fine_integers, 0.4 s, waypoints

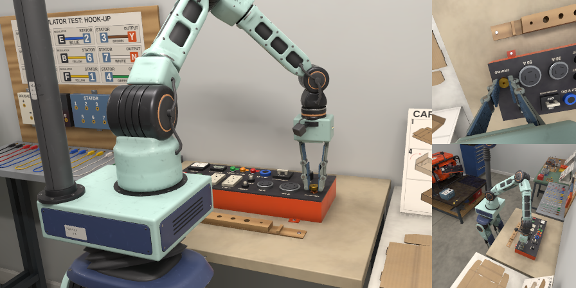R 456 -230 92, 0 0 -100, -6 100 0, 24. Base. Camera -700 -516 560, 86 43 -28, 43 -90 -6
45557,-22972,9242,879,-31399,52,2396,0,0,0

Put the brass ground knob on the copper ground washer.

45615,-22877,9232,7385,-30538,46,3418,-5,-2,0
